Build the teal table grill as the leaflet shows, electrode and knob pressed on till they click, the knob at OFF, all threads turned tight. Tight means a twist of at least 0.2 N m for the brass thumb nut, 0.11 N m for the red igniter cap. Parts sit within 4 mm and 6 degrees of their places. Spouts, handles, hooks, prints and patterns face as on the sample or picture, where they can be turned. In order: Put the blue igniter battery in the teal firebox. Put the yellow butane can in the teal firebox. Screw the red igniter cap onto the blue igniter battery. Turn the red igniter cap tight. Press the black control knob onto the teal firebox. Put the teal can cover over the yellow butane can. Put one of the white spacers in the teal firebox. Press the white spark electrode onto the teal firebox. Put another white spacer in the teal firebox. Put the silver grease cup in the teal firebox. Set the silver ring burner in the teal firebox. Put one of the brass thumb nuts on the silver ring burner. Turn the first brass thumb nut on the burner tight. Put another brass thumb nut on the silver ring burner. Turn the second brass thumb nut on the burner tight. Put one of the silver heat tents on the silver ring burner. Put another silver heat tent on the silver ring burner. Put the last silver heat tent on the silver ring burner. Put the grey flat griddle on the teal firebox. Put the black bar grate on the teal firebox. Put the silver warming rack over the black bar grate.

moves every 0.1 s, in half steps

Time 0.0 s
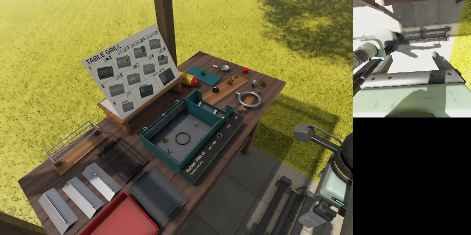C548 R564609283500600500567500574110e526596215

hold
R490496502
R473492505e500498496
R447498511e491492485
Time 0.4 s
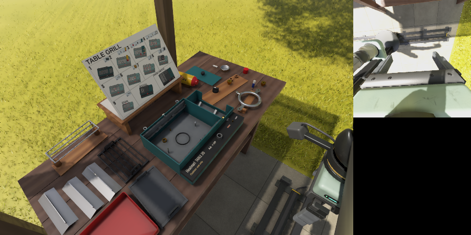C548 R560608284500600500567500574110e526596215

R421514515e474486475
R396528521
R386538523500500500460
R382546523500500500460
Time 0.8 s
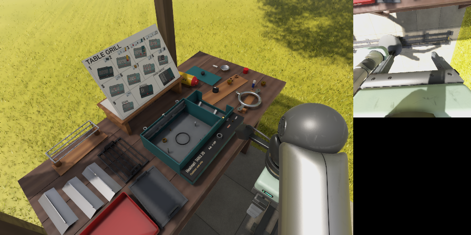C548 R538615289500600500567500574089e518593209

R381548525500500500460
R381548525502500501460
R382550523
R387550521
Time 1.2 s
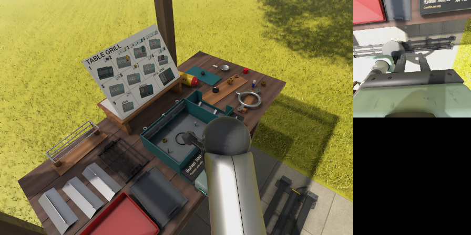C548 R511626294501600500567499574034e511592207

R393550522
R410550519499500502500
R430548514
R454540510
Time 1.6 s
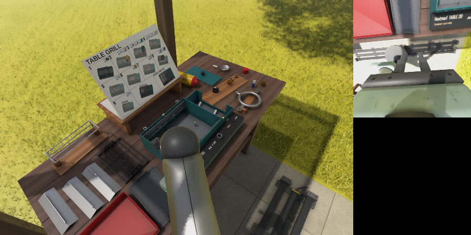C548 R494636299500600500567500574034e507593210

R474530504
R490520502
hold
hold
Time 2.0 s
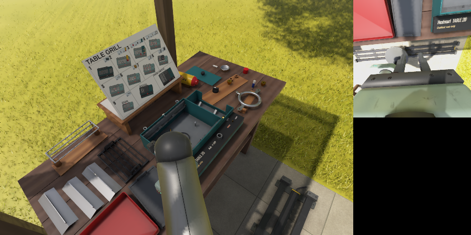C548 R491640299500600500567500574034e506593211

hold
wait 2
B500497500
B500492500
B500487500
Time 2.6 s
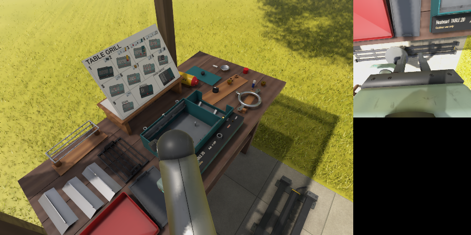C548 R493640301500600500567500574034e507593212

B500483500
B500478500
B500472500
B500468500
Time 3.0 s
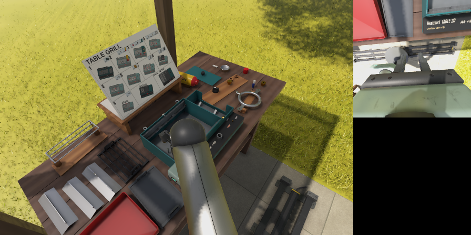C548 R500640309500600500567500574034e514593219

B500464500
B501460500
B501455500
B500451500
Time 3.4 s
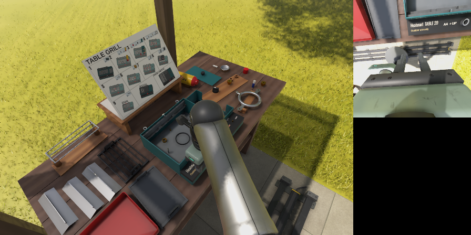C548 R512640322500600500567500574034e525593232

B500448500
B500445500
B500441500
B500438500
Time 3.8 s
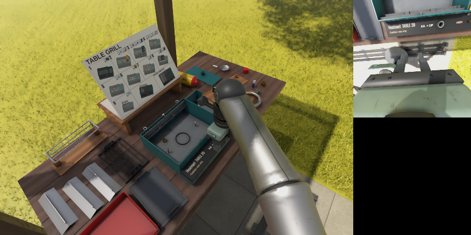C548 R529640341500600500567500574034e541593250

B500435500
B501433499
B501432499
B500430500
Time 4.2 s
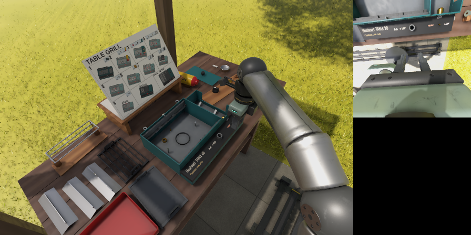C548 R549640363500600500567500574034e561593272

B500428500
B500427500
B501426500
B501426500
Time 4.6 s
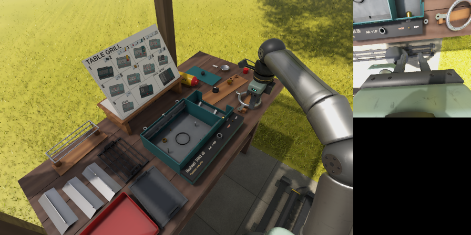C548 R570640388500600500567500574034e582593296

B500426500
B500427500
B501427500
B501428500
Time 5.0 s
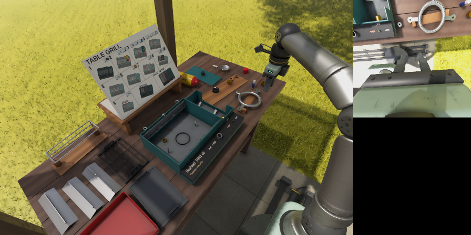C548 R592640412500600500567500574034e604593320

B500429500
B500431500
B501433500
B501435500
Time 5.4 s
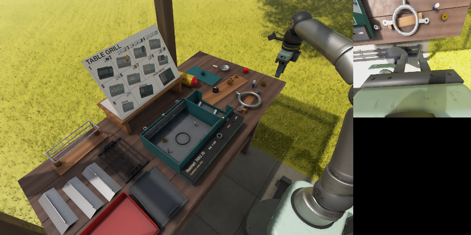C548 R612640434500600500567500574034e624593343

B500438500
B500441500
B500444500
B500447500
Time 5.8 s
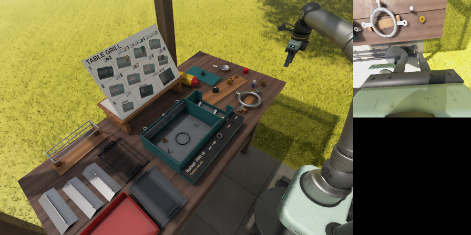C548 R629640453500600500567500574034e642593363

B501451500
B501455499
B500459499
B500463500
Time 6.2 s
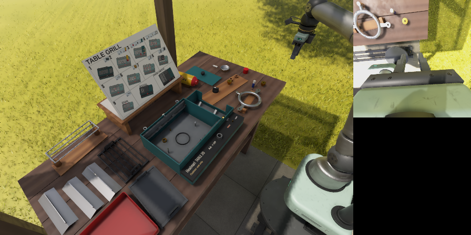C548 R642640468500600500567500574034e655593378

B500468500
B500472500
B500477500
B500482500
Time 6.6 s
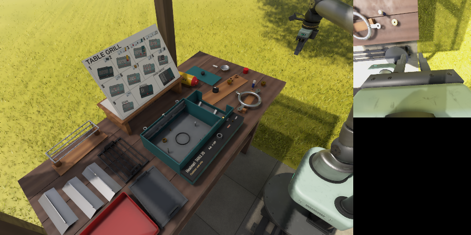C548 R650640477500600500567500574034e664593387

B500487500
B500491500
hold
hold
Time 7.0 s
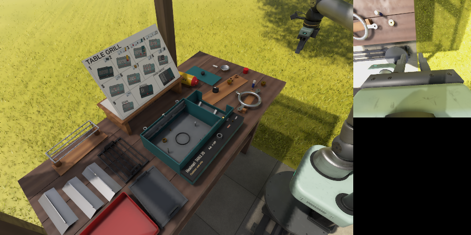C548 R652640479500600500567500574034e667593391

hold
R486498498
R466498493
R441516491
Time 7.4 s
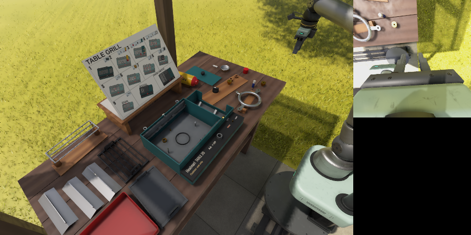C548 R647640478500600500567500574034e666593390

R423538487
R406556484
R400564483
R397572484500498500500
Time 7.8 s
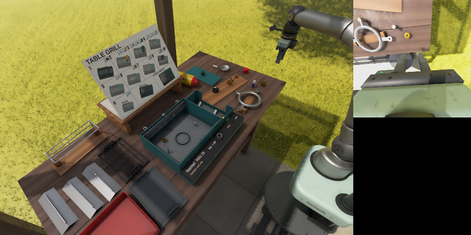C548 R626653475500600500567500574034e661594391

R403574487
R412578491
R426580495
R445574499
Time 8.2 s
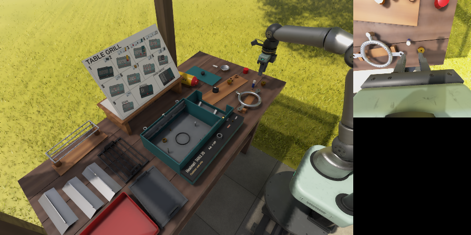C548 R608670474500600500567500575034e654597396

R465562504
R481542507
R490528507
hold
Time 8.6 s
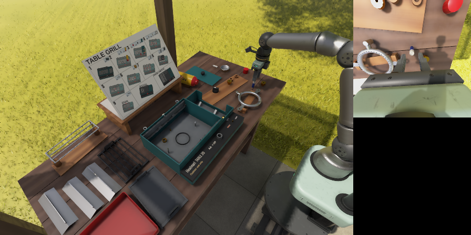C548 R604679475500600500567500575034e651599400

R499504502
hold
hold
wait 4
R497514501
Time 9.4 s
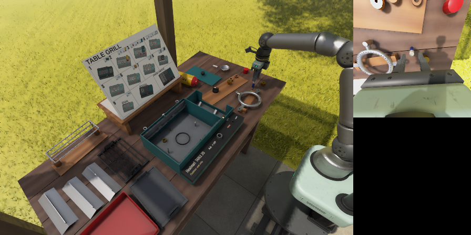C548 R604679475500600500567500575034e651599401

R497528501
R497530501
R500522500
R500514500
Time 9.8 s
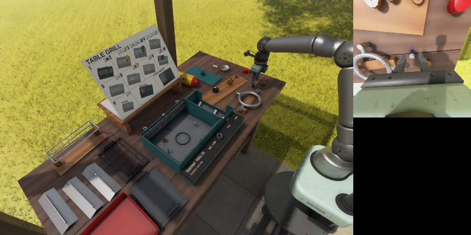C548 R604685476500600500567500575034e650600402

hold
hold
R500500500500502500466
hold
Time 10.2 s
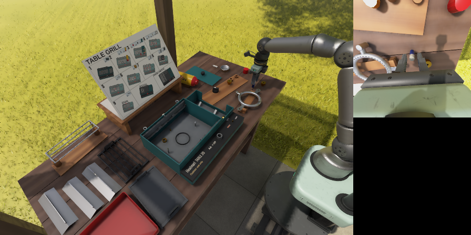C548 R604685476500600500567500574014e650601402

hold
hold
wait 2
R500482500
R500460500
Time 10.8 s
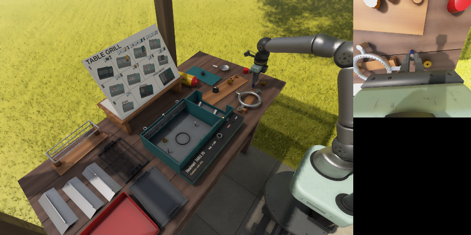C548 R604684476500600500567500574013e650600402

R496442494
R490432484
R471428456
R453430428500498500500
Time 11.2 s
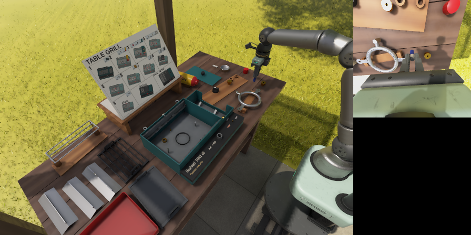C548 R601669471500600500567500574013e651598397

R442444406
R435460396
R431472392
R431480392
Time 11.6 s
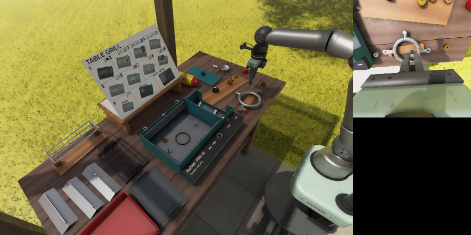C548 R586660449500600501567500575013e650593385

R431482392
R429482391
R430482389
R431482390
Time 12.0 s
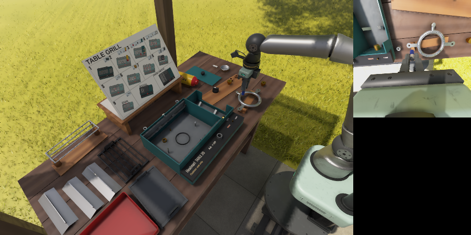C548 R570656426500600500567500575013e647592378

R431482392
R429482391
R429484391
R431484392e460512497
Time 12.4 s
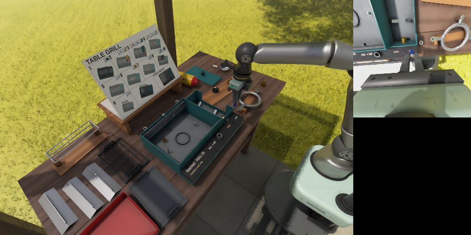C548 R554652402500600500567500575013e641593375

R431492392
R432500392
R441518407500498500500
R455532429
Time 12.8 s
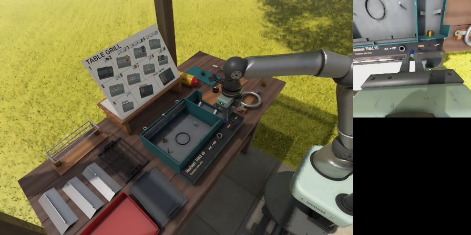C548 R539652380500600501566499575013e629597374

R472542455
R488542477
R497534492
R499526497
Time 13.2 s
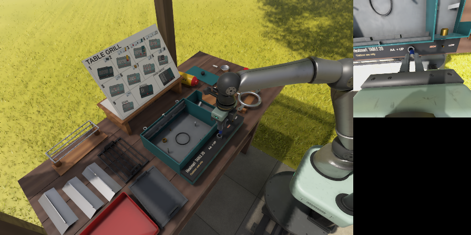C548 R535661373500600500566500575013e626599373

R500514500
hold
hold
R500500500
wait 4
R500502500
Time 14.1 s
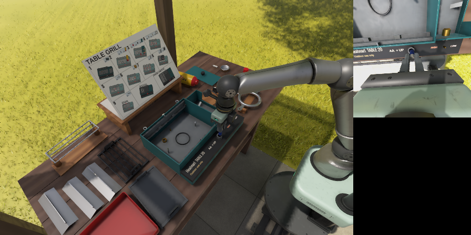C548 R535663373500600500566500575013e626599373

R499506497
R499510497
R499512497
R498512499499500502500
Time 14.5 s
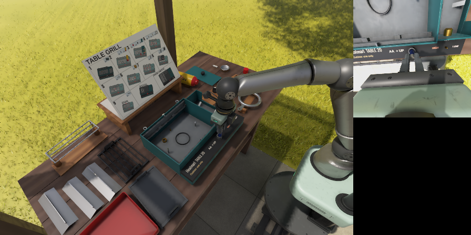C548 R535665372500600500566500575013e625599373

R498512499
R500510500
R500510500
R500512500
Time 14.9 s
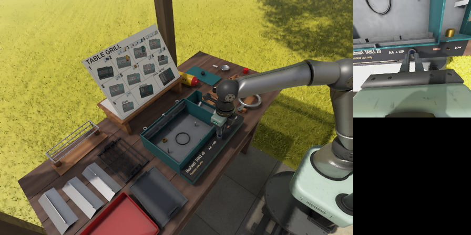C548 R535667372499600500566500575013e625599373

R500512500
R500510500
R500510500
R500512500
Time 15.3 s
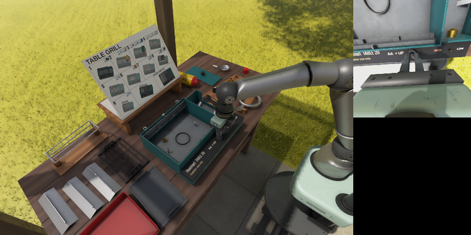C548 R535670372499600500566500575013e625599373

R500512500
R500510500
R500510500
R500510500
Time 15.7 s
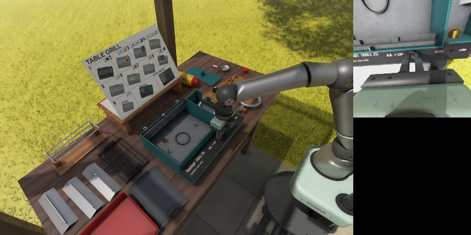C548 R535672372499600500566500575013e625599373

R499506502
hold
hold
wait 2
R500502500500500500511
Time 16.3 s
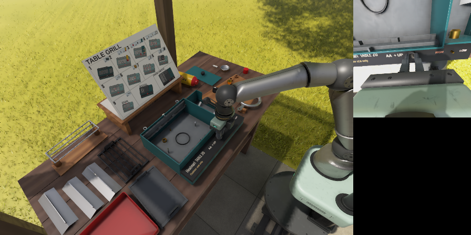C548 R535673373499600500566501575013e625600374

hold
hold
hold
R500498500
